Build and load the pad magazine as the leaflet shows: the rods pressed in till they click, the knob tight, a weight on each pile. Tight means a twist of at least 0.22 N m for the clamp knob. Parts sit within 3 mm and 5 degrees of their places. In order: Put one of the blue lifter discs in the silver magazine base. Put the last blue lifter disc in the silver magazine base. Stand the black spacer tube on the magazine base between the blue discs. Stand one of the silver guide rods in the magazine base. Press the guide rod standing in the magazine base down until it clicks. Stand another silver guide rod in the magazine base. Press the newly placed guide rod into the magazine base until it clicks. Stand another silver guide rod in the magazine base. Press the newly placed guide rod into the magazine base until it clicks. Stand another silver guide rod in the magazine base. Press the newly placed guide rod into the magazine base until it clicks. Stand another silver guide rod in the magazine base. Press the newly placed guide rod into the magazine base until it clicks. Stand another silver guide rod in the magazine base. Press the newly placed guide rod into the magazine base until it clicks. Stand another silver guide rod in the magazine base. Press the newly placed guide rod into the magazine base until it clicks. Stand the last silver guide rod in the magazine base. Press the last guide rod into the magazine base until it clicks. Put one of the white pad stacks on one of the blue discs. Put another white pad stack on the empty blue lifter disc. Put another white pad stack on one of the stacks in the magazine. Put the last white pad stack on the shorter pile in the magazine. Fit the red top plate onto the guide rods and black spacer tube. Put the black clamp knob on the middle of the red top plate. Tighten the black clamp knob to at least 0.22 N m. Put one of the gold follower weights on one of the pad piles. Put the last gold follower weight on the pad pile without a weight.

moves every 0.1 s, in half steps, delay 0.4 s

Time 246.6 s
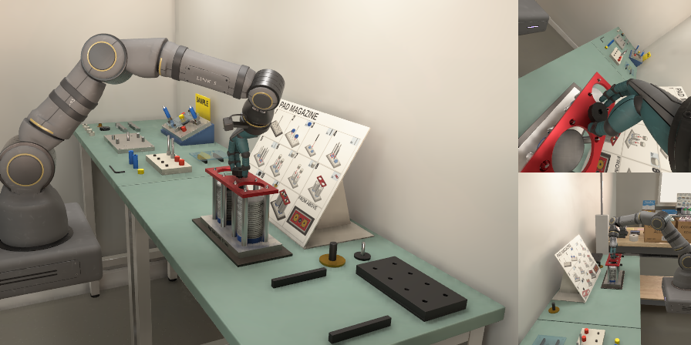C517 R494579528502600500452501588042t512512605i520567605m506566605e432521510

R500500500
hold
hold
hold
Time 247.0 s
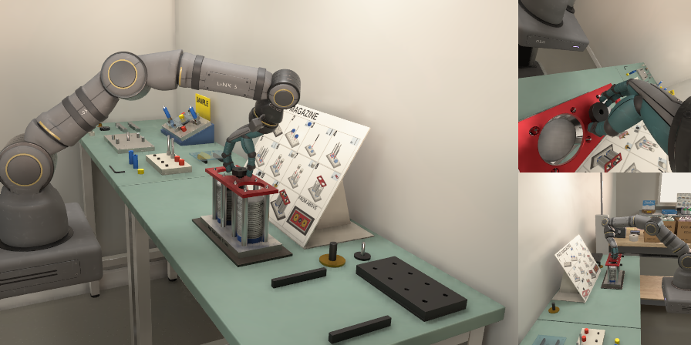C517 R494579528500600500424500565042t512512605i520567605m506566605e438528511

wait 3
R500498500500502500500t500504500i500497500m500497500
R500498500500504500500t500506500i500495500m500495500
R500498500500506500500i500495500
R500500500500508500500t500505500i500495500m500495500e497498506
R500500500500508500500t500499500i500495500m500495500
R500500500500512500500i500495500m500495500
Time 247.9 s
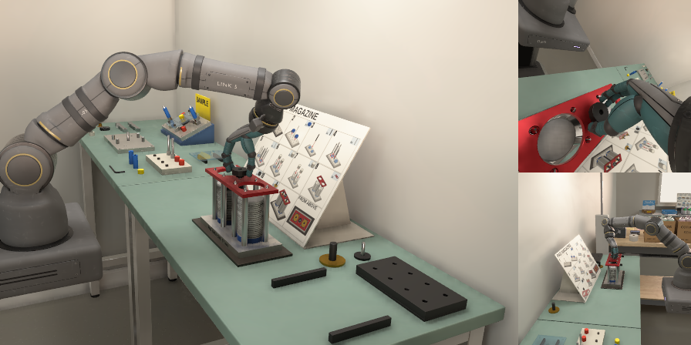C517 R494579528501600500424500565039t513513605i520565605m506565605e438528511

R500500500500534500500i500494500m500495500
R502500499500562500500t501504500i500499500m500500499
R502498499500594500500t501510499i499498499m500499499
R502498499500618500500t501513498i499496498m500496498
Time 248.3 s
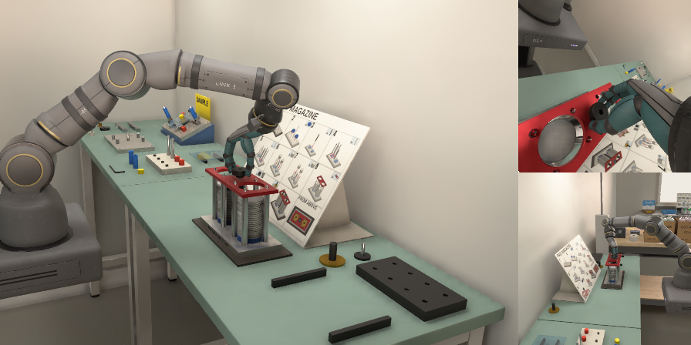C517 R494579528501600500426500568032t512515605i520559605m506559605e438528512

R502498499502632499500t501510498
R502498499502638499500t501507499
R502498499502640499500t501508498m499495499
R502498499502640499500t501510498i499495499
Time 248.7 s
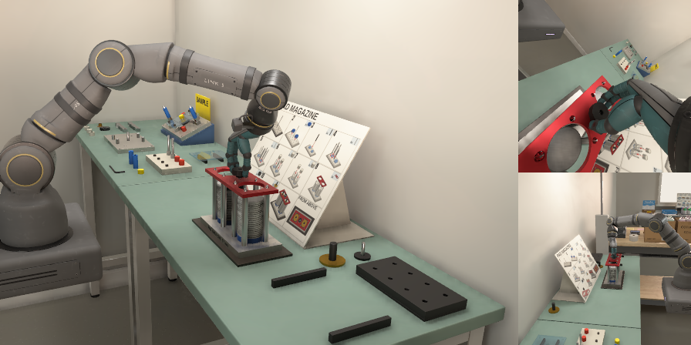C517 R494579528500600500455501589030t512517605i520558605m506559605e433523511

R501498497500636500500
R501500497500628500500
R501500497500616500500
R501498497501604497500i499494499m500494498
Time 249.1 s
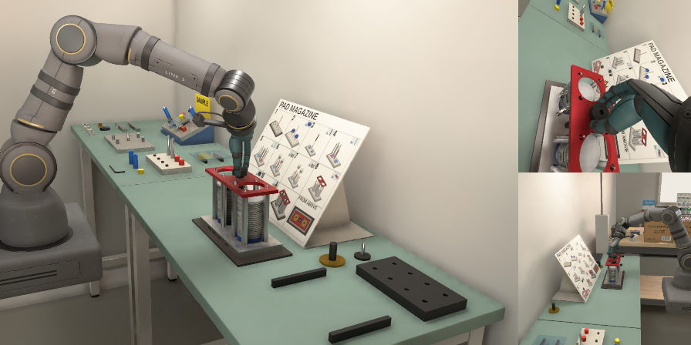C517 R494579528500600499530500595029t512517604i520558605m505558605e417512508

R502498499501594497500
R502498499499590498500
R502498499499590498500
R504498498499594498500
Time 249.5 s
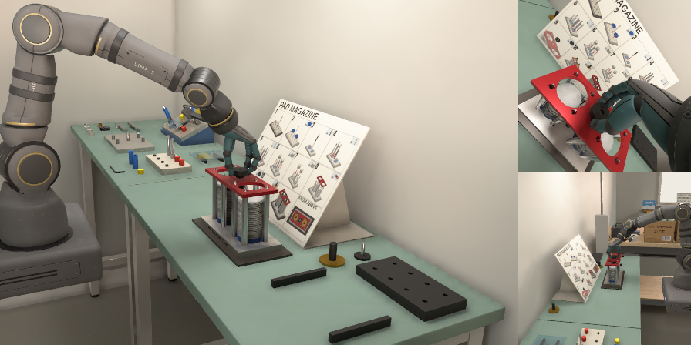C517 R494579528499600500586501552028t512518604i521559605m505559605e402506504

R504498498497606499500
R503498496497620499500
R503498496496632497500
R503498496496640497500e558530594
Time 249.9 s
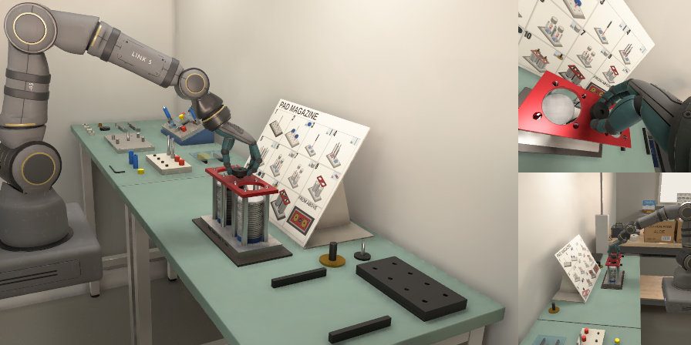C517 R494579528499600501600501503028t512518604i521559605m505560605e398506502

R501498497497642499500
R501498497497642499500
R499498498498640501500
R499498498498640501500
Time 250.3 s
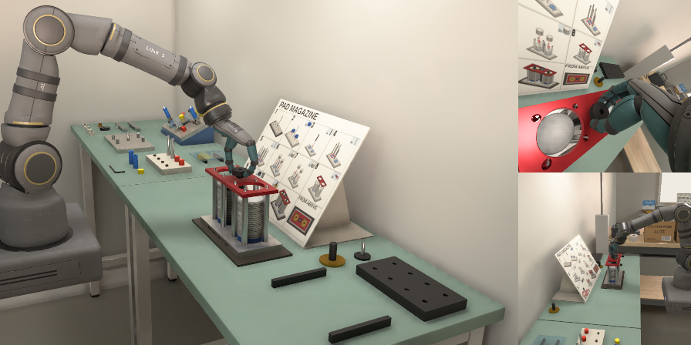C517 R494579527500600502580501440028t512518604i521558605m505559605e402507509

R497498499498630501500
R497498499500614500500
R498498501501582502500
R500498500501548502500t500509499i499496499m500496499
